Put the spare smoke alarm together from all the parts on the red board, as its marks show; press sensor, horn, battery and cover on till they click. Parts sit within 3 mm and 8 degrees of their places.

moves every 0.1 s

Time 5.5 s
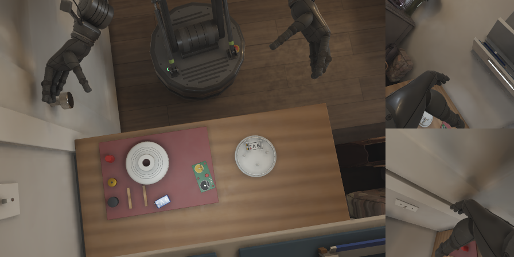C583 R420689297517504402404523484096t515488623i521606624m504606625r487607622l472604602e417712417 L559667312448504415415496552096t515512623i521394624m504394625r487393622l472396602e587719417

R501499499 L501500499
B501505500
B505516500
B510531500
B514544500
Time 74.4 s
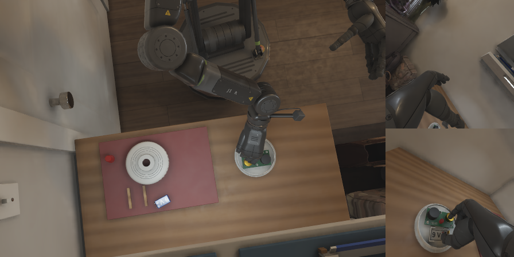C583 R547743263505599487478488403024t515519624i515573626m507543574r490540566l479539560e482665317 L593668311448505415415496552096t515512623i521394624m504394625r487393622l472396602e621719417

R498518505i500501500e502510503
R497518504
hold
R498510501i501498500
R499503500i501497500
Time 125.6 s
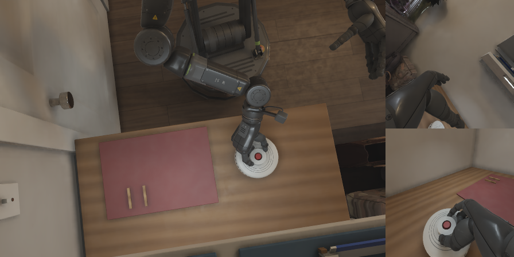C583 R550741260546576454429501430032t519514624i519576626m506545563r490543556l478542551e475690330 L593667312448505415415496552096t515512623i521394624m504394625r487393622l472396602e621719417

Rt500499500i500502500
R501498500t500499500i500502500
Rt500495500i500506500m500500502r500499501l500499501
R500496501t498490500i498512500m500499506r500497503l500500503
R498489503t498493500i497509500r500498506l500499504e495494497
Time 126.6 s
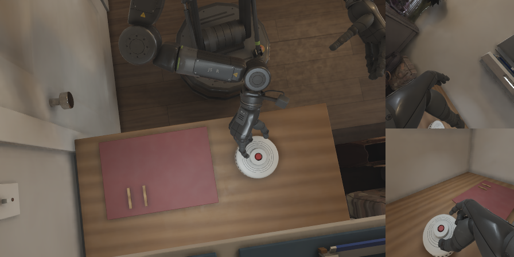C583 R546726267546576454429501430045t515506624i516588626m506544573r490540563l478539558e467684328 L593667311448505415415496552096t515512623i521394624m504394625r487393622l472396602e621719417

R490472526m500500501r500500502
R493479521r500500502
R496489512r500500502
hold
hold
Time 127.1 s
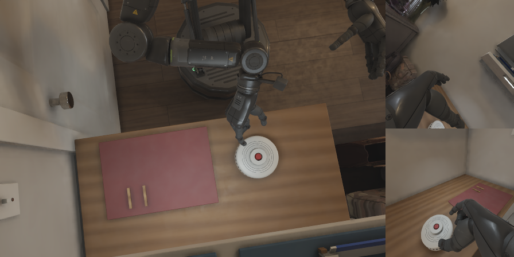C583 R543717275546576454429501430045t515506624i516588626m506544574r490540566l478539560e462683329 L593667312448505415415496552096t515512623i521394624m504394625r487393622l472396602e621719417

hold
hold
hold
hold
hold
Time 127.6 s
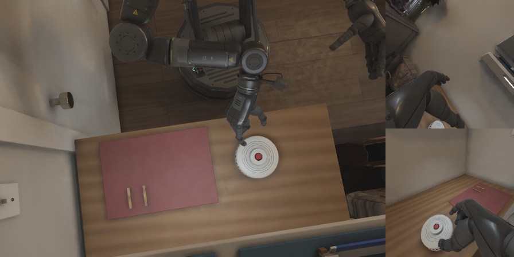C583 R543717275546576454429501430045t515506624i516588626m506544574r490540566l478539560e462683329 L593667312448505415415496552096t515512623i521394624m504394625r487393622l472396602e621719417

hold
hold
hold
hold
hold
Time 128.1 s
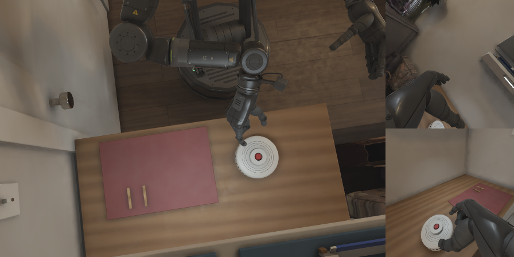C583 R543717275546576454429501430045t515506624i516588626m506544574r490540566l478539560e462683329 L593667311448505415415496552096t515512623i521394624m504394625r487393622l472396602e621719417

done
